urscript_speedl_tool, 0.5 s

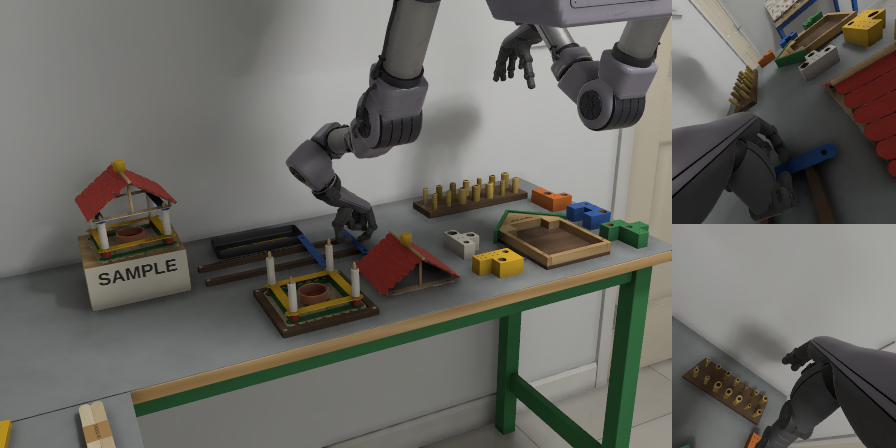R 394 311 1614, 0 100 0, -39 0 92, 96, tips 15 -12 123, 26 105 124, 5 106 125, -16 106 122, -40 102 103. L 12 617 1429, -3 100 -2, -84 -4 -55, 4, tips 15 -32 109, 22 -57 110, 5 -44 67, -11 -40 59, -27 -38 54. Base. Camera 628, -2 37 93, 100 5 0

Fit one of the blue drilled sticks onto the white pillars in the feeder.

speedl(in_tool([0.000, 0.000, 0.000, 0.00, 0.00, 0.00]), a=5) # right
rq_move(0) # right
set_thumb([0.000, 0.000, 0.000]) # right
set_index([0.000, 0.000, 0.000]) # right
set_middle([0.000, 0.000, 0.000]) # right
set_ring([0.000, 0.000, 0.000]) # right
set_little([0.000, 0.000, 0.000]) # right
speedl(in_tool([0.056, 0.052, -0.118, 0.00, 0.00, 0.00]), a=5) # left
rq_move(255) # left
set_thumb([0.000, 0.000, 0.000]) # left
set_index([0.000, 0.000, 0.000]) # left
set_middle([0.000, -0.002, -0.003]) # left
set_ring([0.000, -0.002, -0.002]) # left
set_little([0.000, -0.002, -0.002]) # left
set_base([0.000, 0.000, 0.000])
